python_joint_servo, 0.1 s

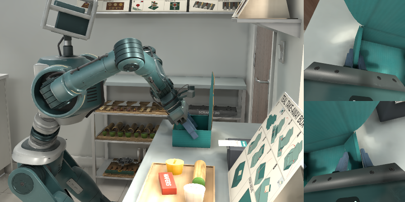R joints 121 23 -127 113 -114 59 -78, 520 -95 50, 61 -3 -79, -6 -100 0, 38. L joints 106 35 -116 113 -125 63 -92, 530 119 26, 62 -4 -78, -5 -100 0, 9. Torso joints 299. Base. Camera 447 -1511 476, -6 98 -21, 100 6 0
right.servo_j([2.104, 0.399, -2.217, 1.967, -1.995, 1.031, -1.365])
right.gripper.move(0.038)
left.servo_j([1.848, 0.614, -2.017, 1.981, -2.188, 1.098, -1.599])
left.gripper.move(0.009)
torso.move(0.299)
base.move(0.000, 0.000, 0.000)

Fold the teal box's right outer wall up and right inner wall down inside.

right.servo_j([2.079, 0.397, -2.239, 1.976, -2.057, 1.041, -1.319])
left.servo_j([1.846, 0.617, -2.017, 1.979, -2.183, 1.088, -1.608])
left.gripper.move(0.000)
